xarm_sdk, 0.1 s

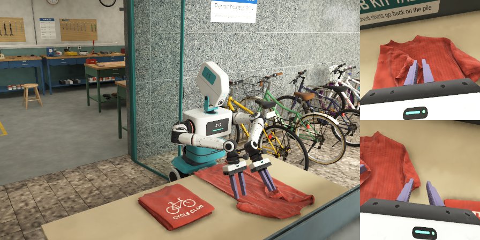R 655 -300 895, 37 0 -93, 0 -100 0, 44. L 681 -75 869, 68 0 -73, 0 -100 1, 16. Base. Camera 1612 -1411 1741, -77 57 -30, 59 81 2
right.set_servo_cartesian([655.0, -300.0, 894.5, -179.8, -21.9, 0.0])
right.set_gripper_position(294)
left.set_servo_cartesian([681.1, -74.8, 869.5, 179.6, -43.0, 0.3])
left.set_gripper_position(104)
base.move(0.0, 0.0, 0.0)

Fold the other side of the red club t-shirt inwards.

right.set_servo_cartesian([655.0, -300.2, 894.3, -179.8, -21.9, 0.0])
left.set_servo_cartesian([679.0, -67.0, 887.6, 179.6, -42.2, 0.2])
base.move(-0.1, 0.0, 0.0)
